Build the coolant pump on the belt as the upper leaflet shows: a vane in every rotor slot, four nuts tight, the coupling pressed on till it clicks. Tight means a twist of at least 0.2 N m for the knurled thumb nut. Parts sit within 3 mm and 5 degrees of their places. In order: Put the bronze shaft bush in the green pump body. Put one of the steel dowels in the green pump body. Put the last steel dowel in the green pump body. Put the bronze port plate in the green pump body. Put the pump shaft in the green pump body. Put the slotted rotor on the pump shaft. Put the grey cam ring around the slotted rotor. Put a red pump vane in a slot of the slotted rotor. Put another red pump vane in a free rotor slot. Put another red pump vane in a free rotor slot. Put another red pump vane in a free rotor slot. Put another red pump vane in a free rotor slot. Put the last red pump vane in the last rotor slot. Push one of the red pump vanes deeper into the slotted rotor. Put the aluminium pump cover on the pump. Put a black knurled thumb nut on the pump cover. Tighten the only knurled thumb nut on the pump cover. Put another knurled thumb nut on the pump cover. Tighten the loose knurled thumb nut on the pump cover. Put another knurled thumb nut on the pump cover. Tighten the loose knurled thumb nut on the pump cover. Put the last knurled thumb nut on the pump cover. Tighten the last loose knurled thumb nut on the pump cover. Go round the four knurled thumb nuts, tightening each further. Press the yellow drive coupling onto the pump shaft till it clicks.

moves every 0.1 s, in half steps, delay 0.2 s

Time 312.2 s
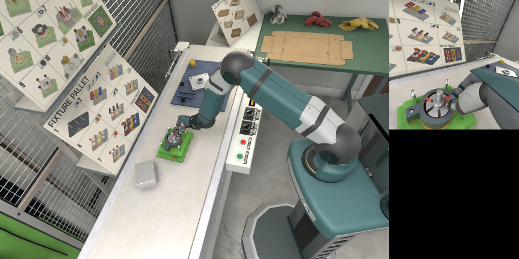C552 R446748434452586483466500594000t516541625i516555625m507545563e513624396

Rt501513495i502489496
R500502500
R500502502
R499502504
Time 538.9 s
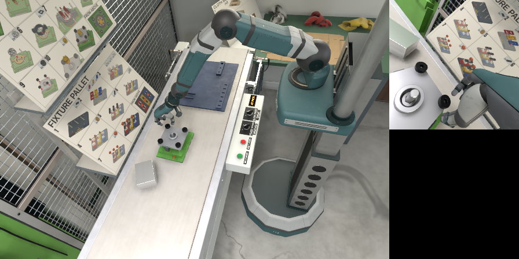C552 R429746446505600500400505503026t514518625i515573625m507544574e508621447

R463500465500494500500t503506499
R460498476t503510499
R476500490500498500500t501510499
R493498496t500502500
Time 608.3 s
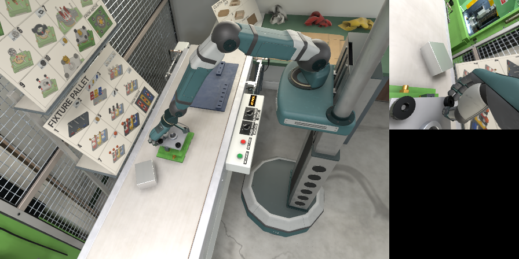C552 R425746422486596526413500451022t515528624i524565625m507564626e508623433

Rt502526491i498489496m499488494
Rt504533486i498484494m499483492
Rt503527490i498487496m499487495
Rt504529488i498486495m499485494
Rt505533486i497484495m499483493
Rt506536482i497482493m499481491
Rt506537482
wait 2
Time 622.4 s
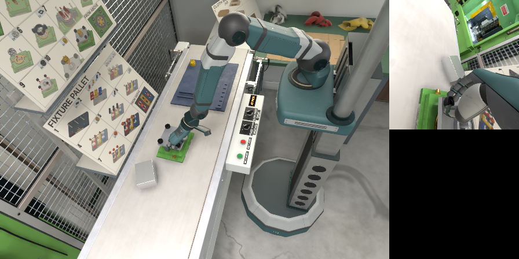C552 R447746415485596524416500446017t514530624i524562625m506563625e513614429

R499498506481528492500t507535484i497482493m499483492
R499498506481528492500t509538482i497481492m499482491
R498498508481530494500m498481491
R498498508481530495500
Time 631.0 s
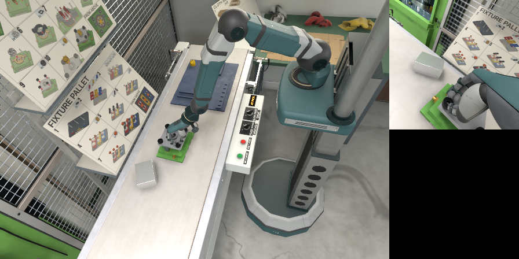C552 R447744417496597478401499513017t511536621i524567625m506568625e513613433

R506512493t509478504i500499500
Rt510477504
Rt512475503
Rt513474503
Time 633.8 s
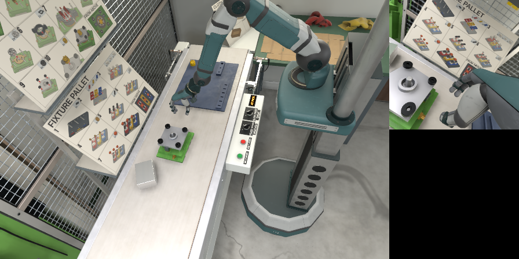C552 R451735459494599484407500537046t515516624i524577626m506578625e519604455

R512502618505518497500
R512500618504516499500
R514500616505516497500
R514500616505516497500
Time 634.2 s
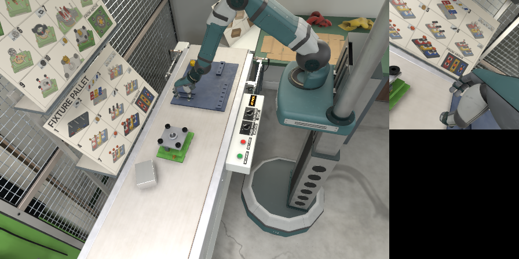C552 R453735483493599488413500549046t515516624i524577626m506578625e521605466

R512500618504516499500
R512500618504514499500
R512502616505514497500
R512500616505514497500
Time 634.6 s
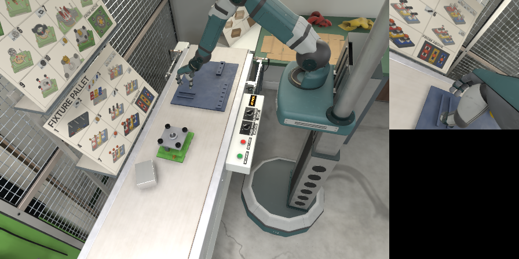C552 R455736509494599491420500560046t515516624i524577626m506578625e524609479

R512500616505512497500
R512500616505512497500
R513502614505512497500
R512504616504512499500
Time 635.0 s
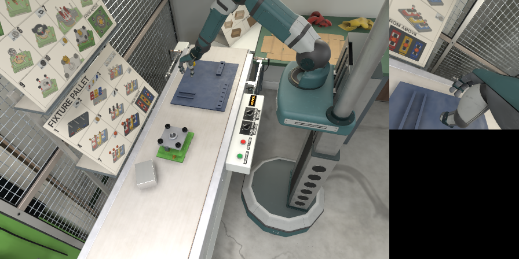C552 R457736530495600494425500566046t515516624i524577626m506578625e526613486

R513510614505510497500
R513520612503508497500
R512534608503508497500
R511544603504508499500
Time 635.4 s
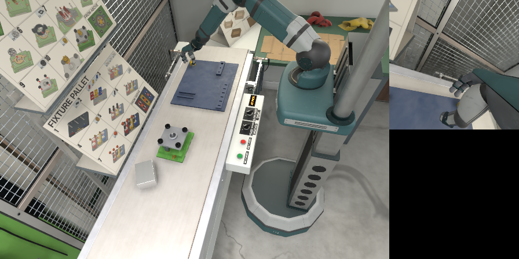C552 R459737556497600497431501572046t515516624i524577626m506578625e528624499

R510552599504506499500
R511554595504506499500
R509548578
R507536559502504499500
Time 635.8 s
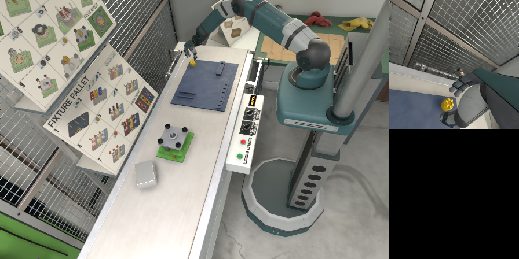C552 R461747577500600498435501576046t515516624i524577626m506578625e529643507

R505520532502502500500
R502508511
hold
hold
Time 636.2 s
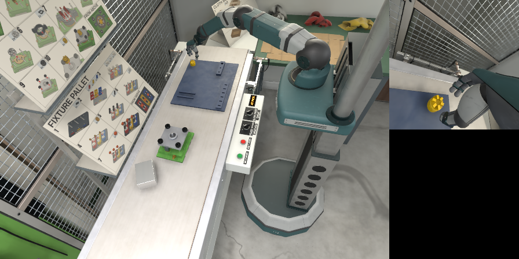C552 R462753587500600499437501577046t515516624i524577626m506578625e531653510

R490510489500498500500
R480522481500496500500
R481534483500496500500
R490540489
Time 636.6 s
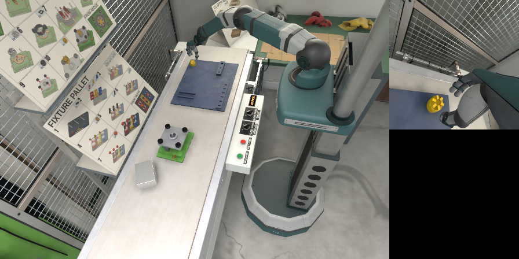C552 R461754587500600500436500577046t515516624i524577626m506578625e530654510

R499536498
R500528500
R500516500
hold
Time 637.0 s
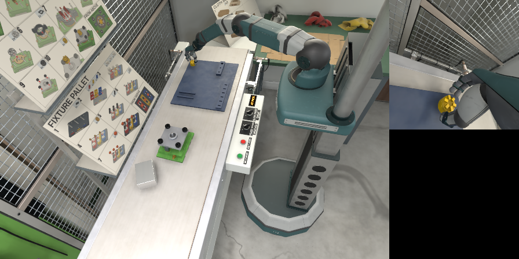C552 R459761585500600500435500576046t515516624i524577626m506578625e529661509

hold
hold
Rt500505500i500494500m500495500
hold
Rt500505500i500494500m500495500
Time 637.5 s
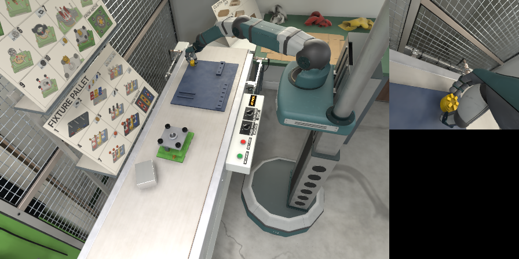C552 R459763585500600500435500576046t515517624i524577626m506578625e529663509

Rt500504500i500493500m500495500
Rt500504500i500493500m500495500
Rt500504500i500493500m500495500
Rt500501500m500495500
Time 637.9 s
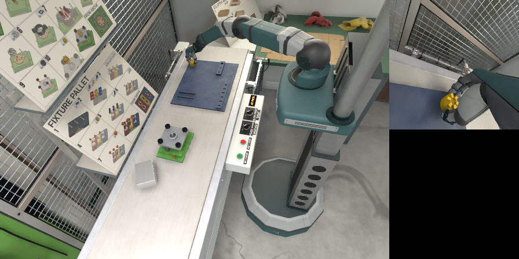C552 R459763585500600500435500576031t515523624i524568626m506570625e529663509

Rt500499500i500499499m500495500
Rm500495500
Rt501509499i499494499m500498499
Rt502523494i498488497m500493496
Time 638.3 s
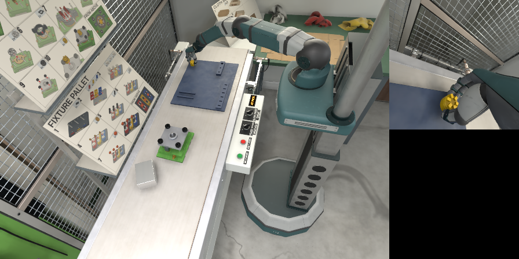C552 R459763585500600500435500576029t515521625i524566626m506566626e529663509

Rt503529491i498485496m500491495
Rt503526492
Rt503526492i497485495m499489496
Rt503526492i497484495m499488496
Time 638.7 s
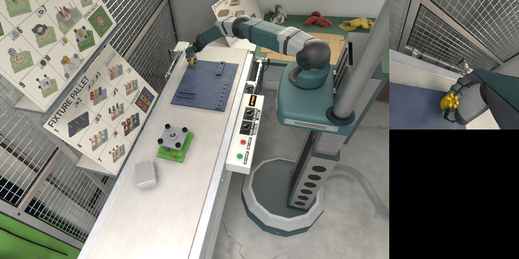C552 R459763585500600500435500576025t515525624i525564626m507565625e529663509

Rt503527491m499488495
Rt503528491i497483494
R501488496t504529490m500488495
R500468492500498500500
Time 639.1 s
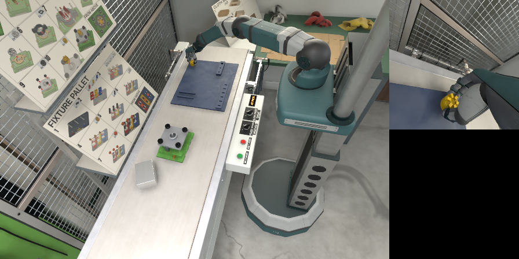C552 R459763585500600500435500576025t514525624i525564626m506565625e529663509

R497446477500496500500t504530490i497483494m500487495
R493436457500494500500t504531489
R490432436500492500500t504533488i497481493m499486494
R488428419500490500500t505535486i497480492m499485493
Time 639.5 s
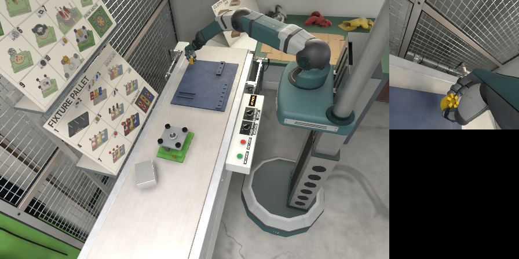C552 R458754580500600500433500574025t514525624i524564626m506565625e528649508

R488430409498488500500
R488436403498488500500t505534487
R485448396498486500500
R483462387499484498500
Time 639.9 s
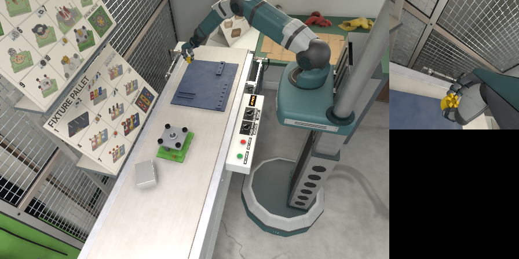C552 R456740562499600501428499569024t514525624i526563626m506565625e527628500

R482478383499482498500
R483490381498482500500
R483498381498482500500
R483502381498482500500
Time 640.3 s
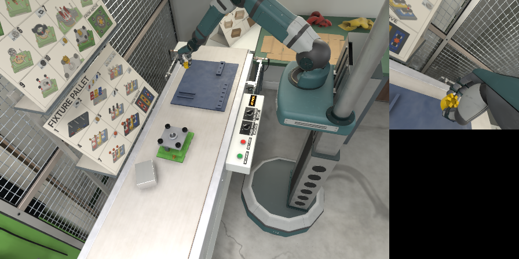C552 R453734539500600501420499560024t514525624i526563626m506565625e525616489

R481500379498480500500
R481500379500480500500
R483500379500478500500
R483500379498478500500
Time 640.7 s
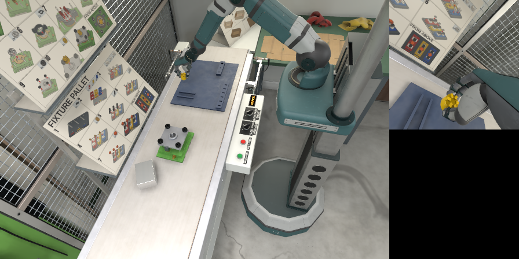C552 R450734515500600501412500548024t514525624i526563626m506565625e523610479

R483500379498478500500t506535486i495480492m500485494
R483500379498478500500
R483500379500478500500
R483500379500478500500
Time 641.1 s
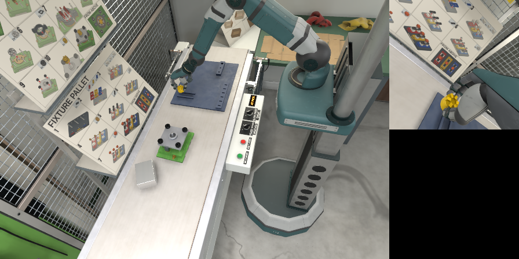C552 R448734494500600501407500536024t514525624i525563626m506565625e521608471

R483500379498476500500
R483500379498476500500
R485500377500476500500
R485498377500476500500
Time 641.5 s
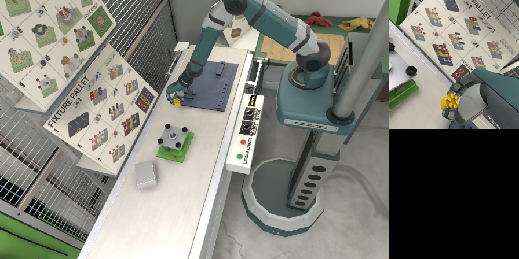C552 R444734467500600500402500518024t514525624i525563626m507565625e518606457

R485498379498478500500
R485500379498478500500
R486504392500480500500
R489506415500484500500
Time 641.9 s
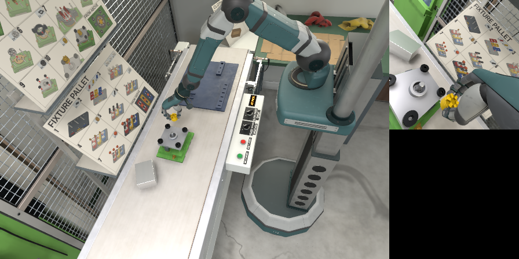C552 R441734443500600500400500501024t514525624i525563626m507565625e516607445

R494508445500490500500t507535487m499485494
R498504473
hold
R500498498500500502500
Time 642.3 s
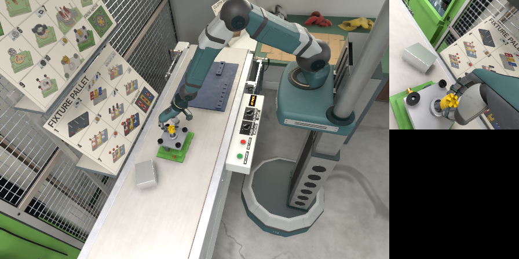C552 R440736431500600500400500493024t516525624i525563626m507564625e515608440

R500500498
hold
hold
hold
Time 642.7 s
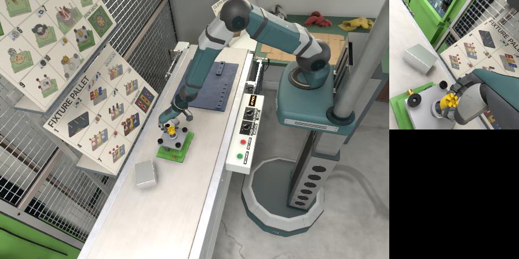C552 R440736430500600500400500493024t517525624i525564626m506564625e515608439

R498508500
R496516499
R498518500
R500512500t504535486i496479492m499487494
hold
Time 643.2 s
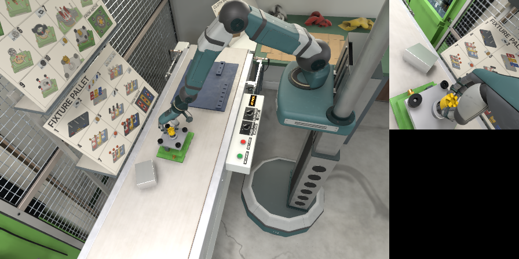C552 R439738430500600500400500493024t517525624i525564626m506564625e514610439

hold
R500500500
hold
R500502500
R500506500
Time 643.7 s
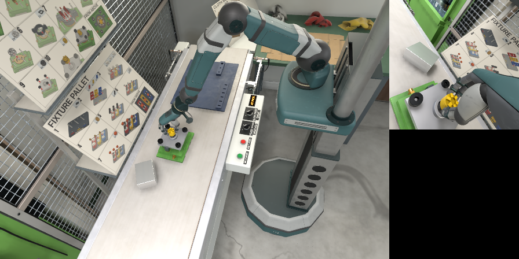C552 R439739430500600500400500493024t516525624i526563626m506564625e514611439

R500510500
R500514500
R500518500
R500522500
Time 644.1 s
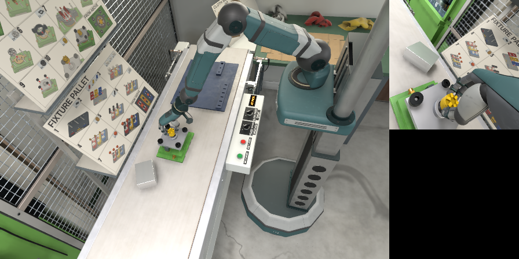C552 R439740430499600500400499493024t516525624i526563626m506564625e513612439

R500520500
R502522500
R502526500
Rt503535486i495481493m500485493
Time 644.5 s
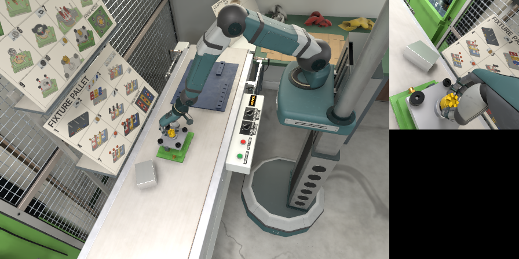C552 R439741430499600500400499493024t516525624i526563626m506564625e512613439

hold
hold
R502510500
R502504500
R502498500
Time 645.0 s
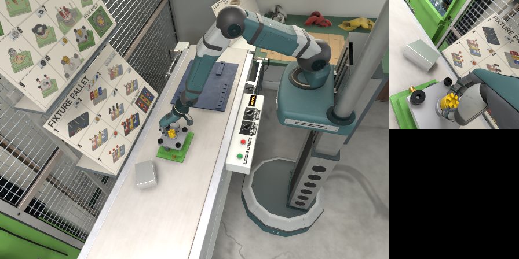C552 R439742430499600500400499493024t515525624i524564626m506564625e512614439

R502492500
hold
hold
hold
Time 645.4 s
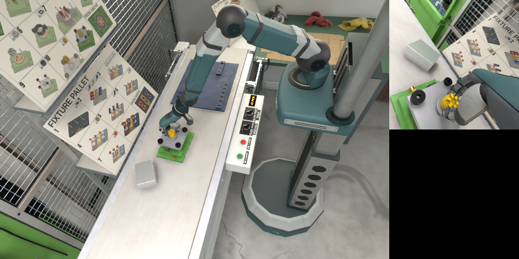C552 R439742430500600500400500493024t515525624i524564626m507565625e512613439

R502498500
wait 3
Rt502522494i498488496m499490496
R500496502t500504499i500498499m500498499
R500494502t500498500i500502500m500502500
Rt500497500i500504500m501504500
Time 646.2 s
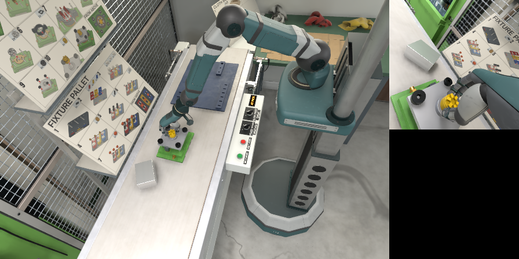C552 R439742430499600500400500493025t515524624i524564626m506565625e512613439

R500496500t500494500i500509500m500508500
Rt500482499i499522499m500521499
Rt500481499i499522499m500521500
Rt500487500i499515499
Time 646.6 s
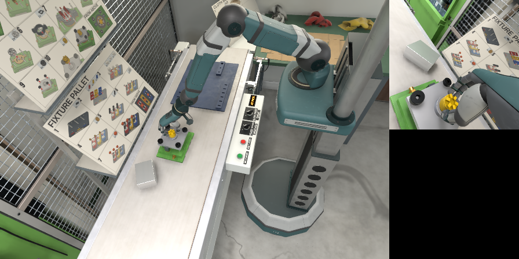C552 R439741430499600500400499493044t515516624i525575626m507575625e512613439

Ri500505500
hold
hold
hold
R500496500
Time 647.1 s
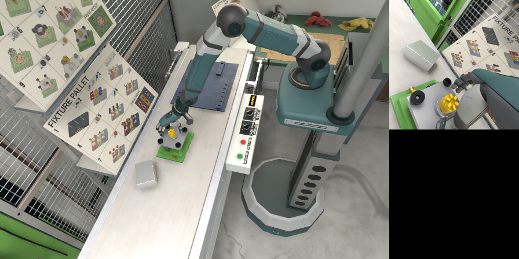C552 R439741430500600500400500493071t515503624i524590625m507590625e512613439

R500486500
R500472500
R501456502498502500500
R501448506496508499500
R501452513490518500500
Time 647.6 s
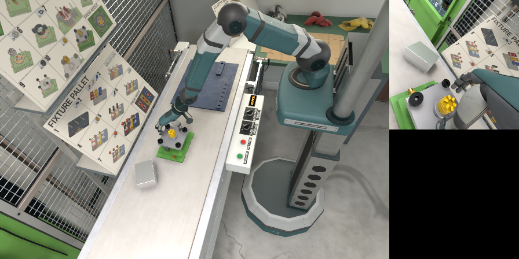C552 R439737430500600500400500493071t515503624i524590625m507590625e515609439

R500462518484526500500
R501472523482530500500
R500478525481530502500
R500482525481530504500
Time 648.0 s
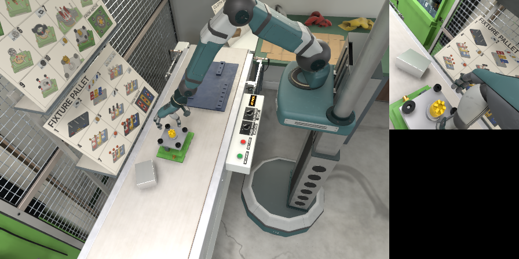C552 R439728433499600491400499507071t515503624i524590625m507590625e519603442

R500482525481530504500
R502484525483528504500
R501486521485524505500
R502490517486518505500
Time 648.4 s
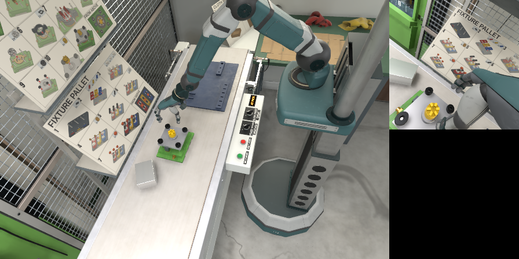C552 R439724437493597478404500528071t515503624i524590625m507590625e521601444

R502492511491512504500
R501496506496506501500
hold
hold
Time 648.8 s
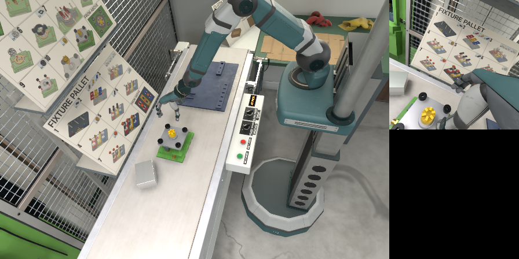C552 R439722439488595472408500539071t515503624i524590625m507590625e522600445

R500500500
hold
hold
hold
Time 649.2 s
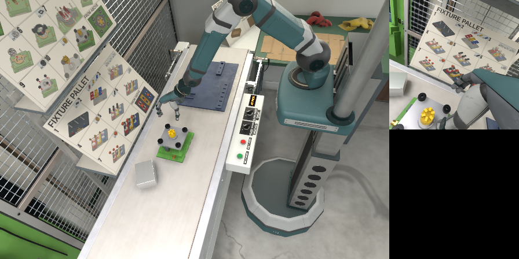C552 R439722440488595472408500540071t515503624i524590625m507590625e522600445

hold
hold
hold
hold
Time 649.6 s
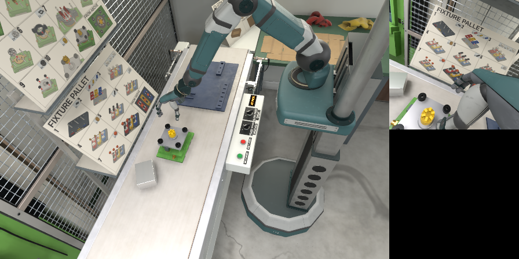C552 R439722440488595472408500540071t515503624i524590625m507590625e522600445

done
